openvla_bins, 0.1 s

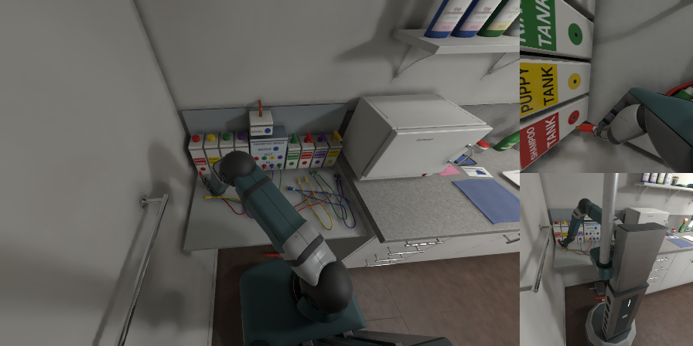R -321 32 980, -81 -37 46, 25 48 84, 0, tips 18 36 125, 17 53 126, 6 44 67. Base. Head -10 49. Camera 1661, 0 -65 -76

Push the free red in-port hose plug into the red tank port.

128 128 128 126 128 131 1 128 128 128 128 128 128 128 128 128 128 128 128 128 128
